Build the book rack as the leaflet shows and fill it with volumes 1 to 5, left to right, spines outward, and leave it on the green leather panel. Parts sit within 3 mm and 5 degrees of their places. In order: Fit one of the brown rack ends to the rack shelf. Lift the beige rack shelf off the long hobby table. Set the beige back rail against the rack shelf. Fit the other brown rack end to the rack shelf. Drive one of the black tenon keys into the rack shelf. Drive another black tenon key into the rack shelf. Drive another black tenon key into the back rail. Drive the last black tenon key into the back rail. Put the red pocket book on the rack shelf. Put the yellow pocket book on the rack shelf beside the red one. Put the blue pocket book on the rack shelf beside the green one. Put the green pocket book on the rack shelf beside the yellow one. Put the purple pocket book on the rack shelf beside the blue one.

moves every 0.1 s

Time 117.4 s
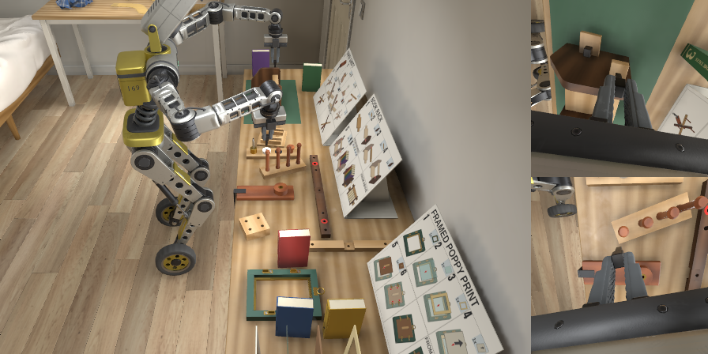C540 R502711566495597523598500521013e439673524 L513719738500600494600500501013e441663748

R507499554501503500500e522489513
R507500554500503500500
R506500555500503500500 L500500500
R506500555501503500500 L500500500
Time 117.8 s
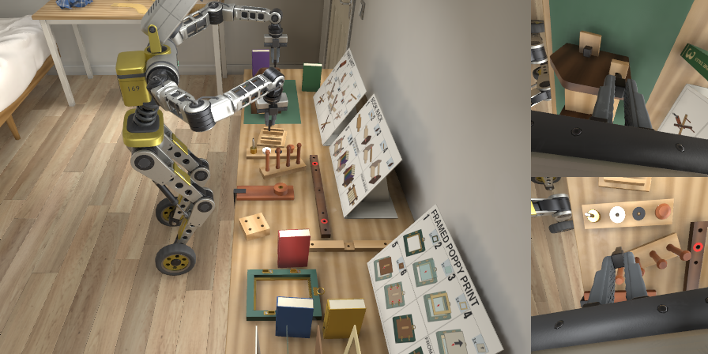C540 R505711589496597523599500517013e449668531 L513719738500600494600500500013e441663748

R506500554501503500500
R507500554501503500500
R507500554500503500500e527489530
R506499555500503500500e526488533
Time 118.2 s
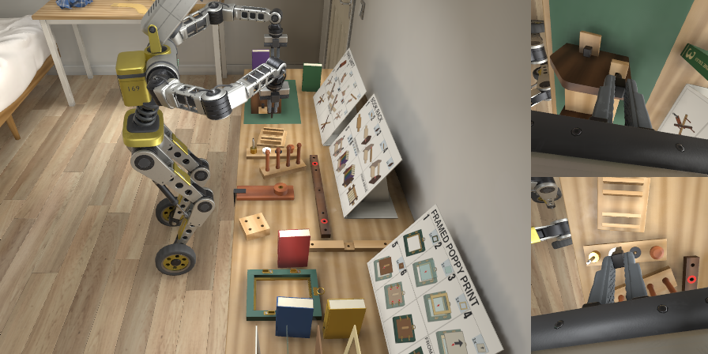C540 R508711612497597524599500513013e461665543 L513719738500600494600500500013e441663748

R506499555500503499500e525492535
R506500554501503499500e524494538
R507501554501503500500e522494541
R507501554e520495544
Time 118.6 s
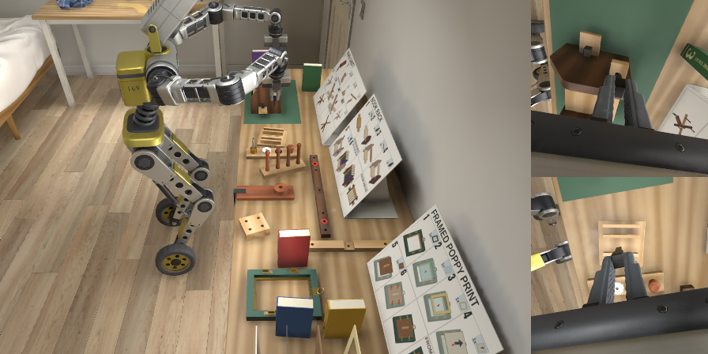C540 R510711633498597524600500509013e472661559 L513719738500600494600500500013e441663748

R506503555500502500500e517497545
R506505554500503499500e515499548
R506507554501503499500e512502548
R506509553501503500500e509504550
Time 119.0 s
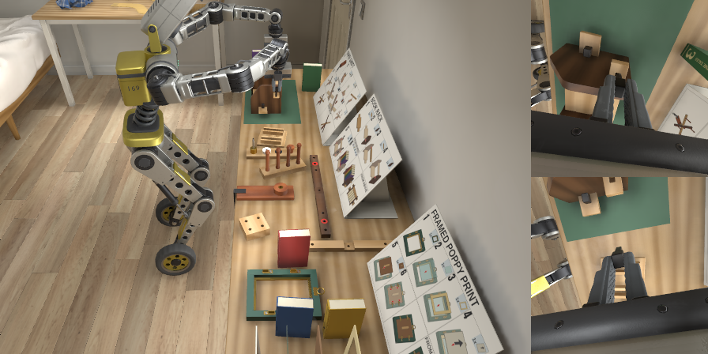C540 R513714659499597524600500505013e478661580 L513719738500600494600500500013e441663748

R506510551501503500500
R506511547500503499500
R505509537500502499500
R503507526
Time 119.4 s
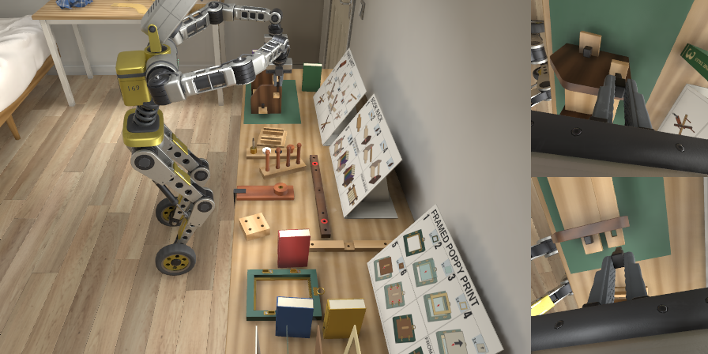C540 R515718677500597524600500501013e480664599 L513719738500600494600500500013e441663748

R502504513501501500500
hold
hold
hold
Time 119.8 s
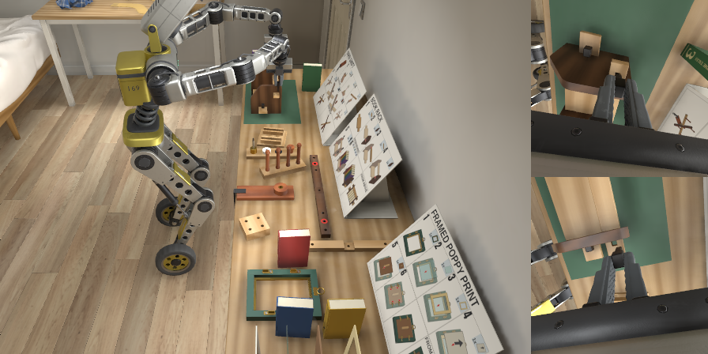C540 R515719679500597525600500501013e479665603 L513719738500600494600500500013e441663748

hold
R499501501 L500502498
R498502502 L500504497
R497504503 L500504496499500500500
R497504503 L500504496
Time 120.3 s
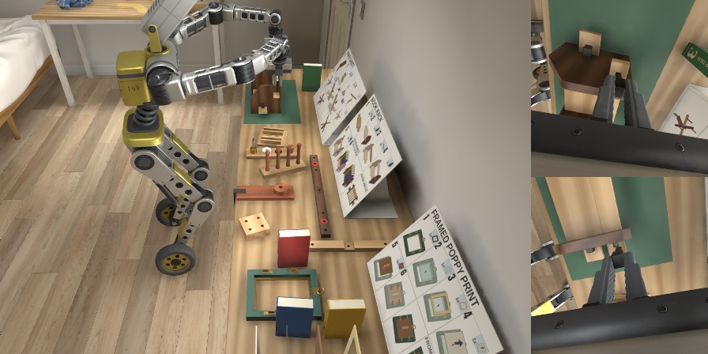C540 R515719679500597525600500501013e479666603 L513720737500600494600500500013e441663748

R497504503 L500505497
R497503503 L500505498
R498504502 L500505498
R499505502 L500505499
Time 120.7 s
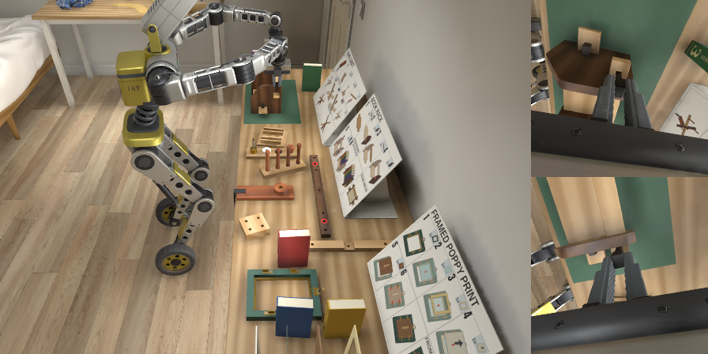C540 R513721681500597525600500501013e479666604 L513722735500600493600500500013e441664748

R499506501 L500506500
R500505501 L500506500
R500505500 L500505500
R500506500 L500505500
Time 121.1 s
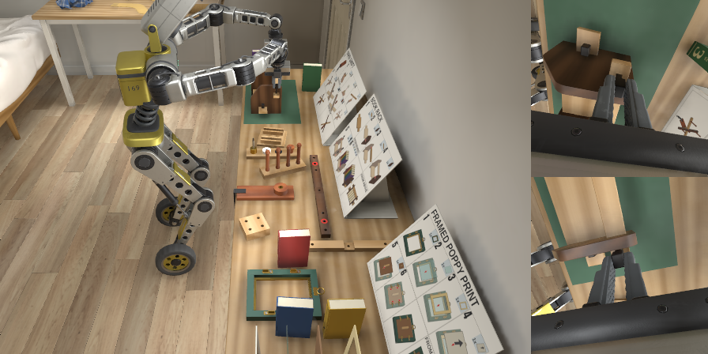C540 R513723681500597525600500501013e480668604 L513724735500600493600500500013e441665748

R500506500 L500506500
R500505500e499498499 L500506500
R500505500 L500506500e500499499
R500505500 L499506500
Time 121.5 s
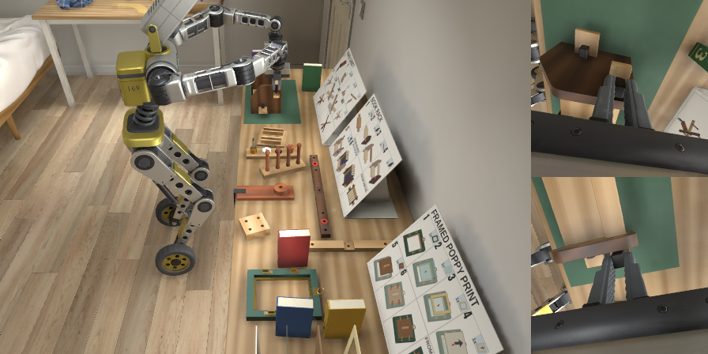C540 R513725681500597525600500501013e480668604 L513727735500600493600500500013e441666748

R500506500 L500505500
R500506499 L500506500
R500505499 L500506501
R500505499 L500505500
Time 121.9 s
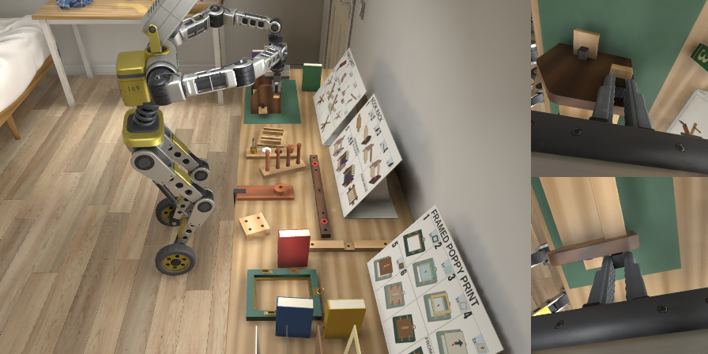C540 R513728681500597525600500501013e480669604 L513730735500600492600500500013e442667748

R500506500 L500503501
R500506500
hold
R500501499
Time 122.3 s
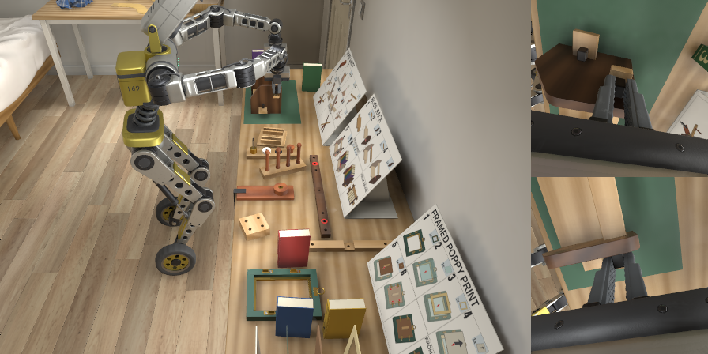C540 R513730681500597525600500501013e480670604 L513730735500600493600500500013e442667748

hold
hold
R500501499499500500517 L500501501500500500517
hold
hold
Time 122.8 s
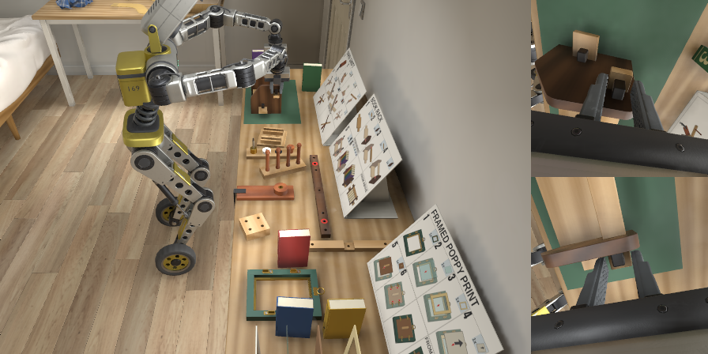C540 R513730681500597525600500501030e480670604 L513731735500600492600500500030e442667749

hold
R500494500 L500494499
R500485498 L500484500
R500478496 L500477501
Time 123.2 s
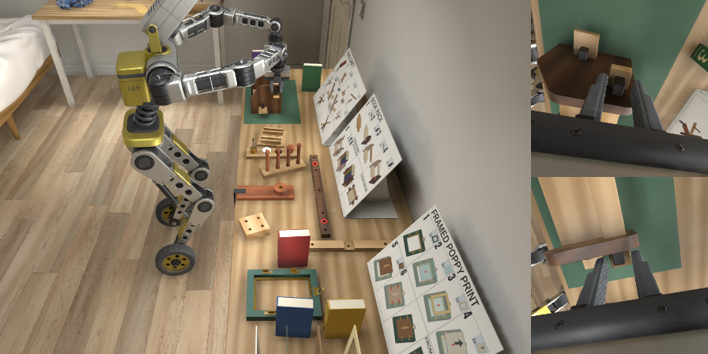C540 R513727681500597525600500501030e480669604 L513728735500600492600500500030e441666748

R500477496 L500476501
R500482497 L500483501
L501492500
hold
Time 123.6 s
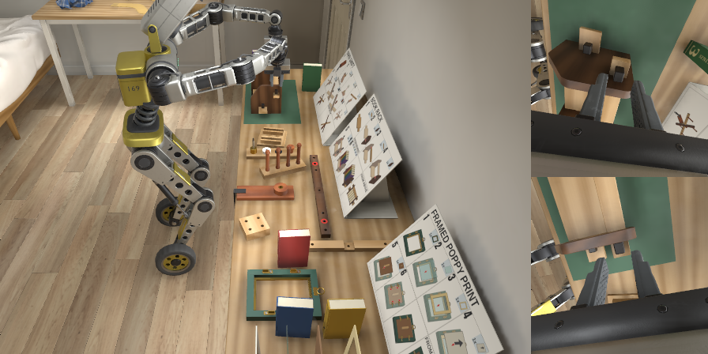C540 R513720680500597525600500501030e479665602 L513720736500600493600500500030e441663748

hold
L500500500
hold
R500500500
R500496500e500493500 L500496500e499493500
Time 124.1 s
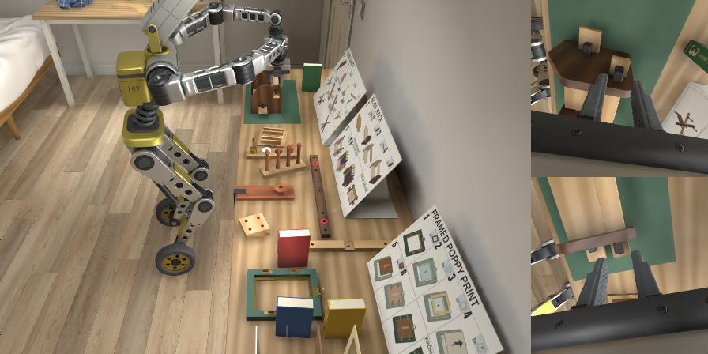C540 R513720680500597525600500501030e479666602 L513720736500600492600500500030e441663748

R500488500e500485500 L500488500e499485500
R500479500e500478500 L500480500e500478500
R500475500e500476500 L499475500e500476500
R500471500e499474500 L500471500e499474500
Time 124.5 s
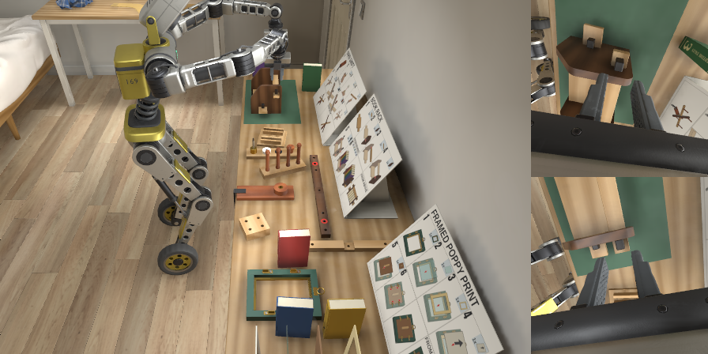C540 R513712679500597525600500501030e479657602 L513713736500600492600500500030e441655748

R500472501e500475500 L500472500e500475500
R500475501e500476500 L500475500e500476500
R500477500e500477499 L500477500e500477500
R500480500e500478499 L500480500e500478500
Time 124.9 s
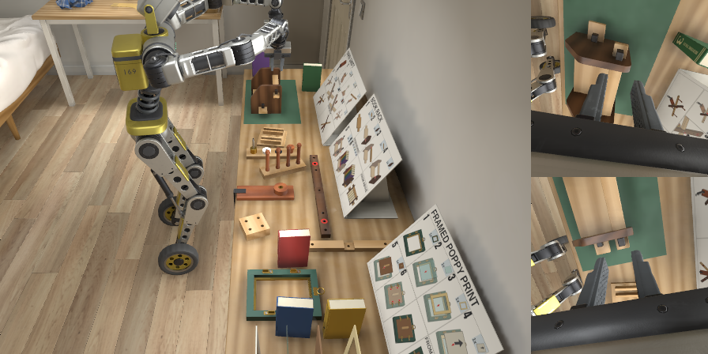C540 R513701680500597525600500501030e479647603 L513701736500600492600500500030e441645748

R500486500e501481499 L500486500e500481501
R500494500 L500494500
hold
hold
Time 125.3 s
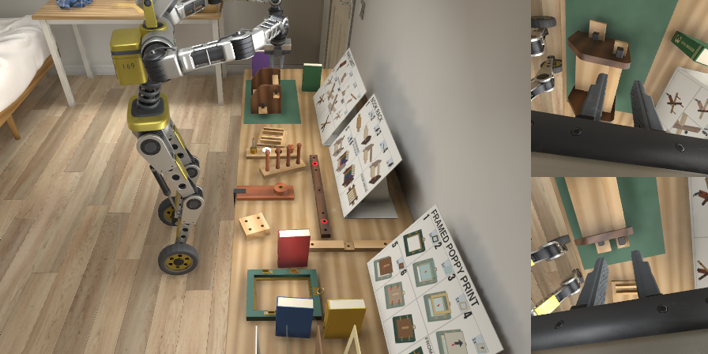C540 R513698680500597524600500501030e479642603 L513698736500600493600500500030e441640748

hold
hold
B499500499
B497500493
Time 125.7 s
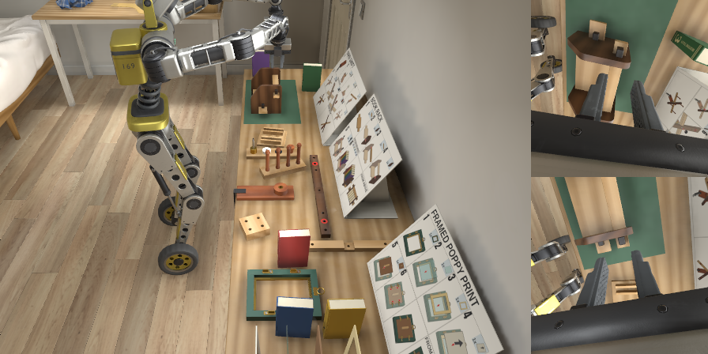C540 R513697679500597525600500500030e479642602 L513698735500600492600500500030e441640748

B491500481
R500500499 L500499499 B485500467
R499499498 B478501454
R500499498 L500499498 B473502443
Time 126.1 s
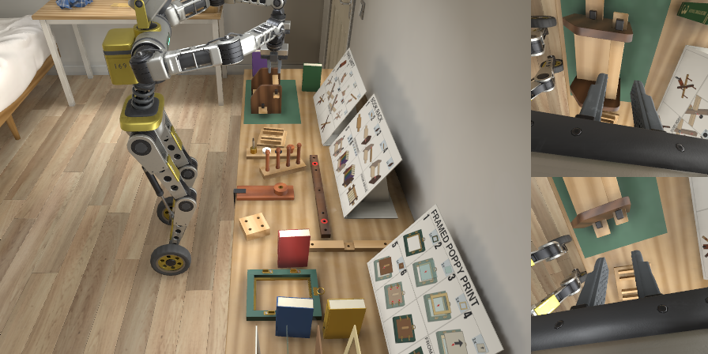C540 R509698664502597524599500490030e470642593 L515698720499600492599500489030e444640741

R500499499 B469502434
B466502428
L500500499 B464502425
B464503424
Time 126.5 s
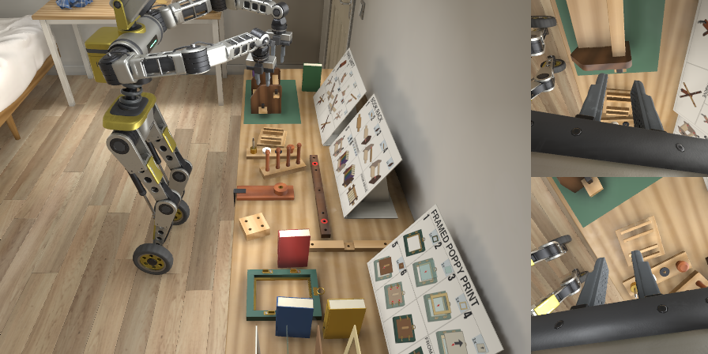C540 R496697635508597523595500469030e443642575 L514698688497600493595500468030e449640725

R499500500 B465503425
B467502429
B470502436
B474501445
